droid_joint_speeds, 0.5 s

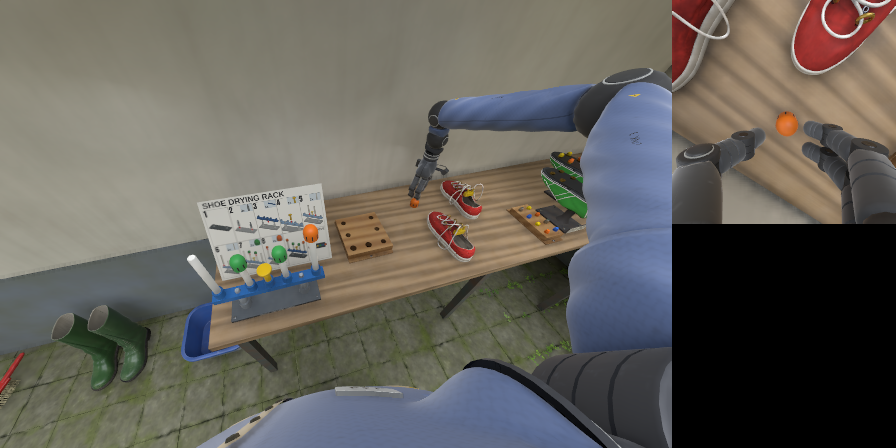R joints 100 46 -124 72 -66 14 -13, 881 -541 85, 0 0 -100, -64 77 -1, 48, tips 0 -36 177, 15 34 178, -15 35 178. Torso joints 709. Base. Head -10 47. Camera 136 -21 764, 66 -11 -74, -17 -99 0

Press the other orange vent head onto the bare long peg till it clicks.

[-0.12, -0.02, 0.02, -0.05, 0.08, -0.03, 0.00, 0.73, 0.000, 0.011, 0.000, 0.000, -0.007, 0.002, 0.000, -0.007, 0.002, 0.000, 0.000, 0.000, 0.000, 0.00, 0.00]
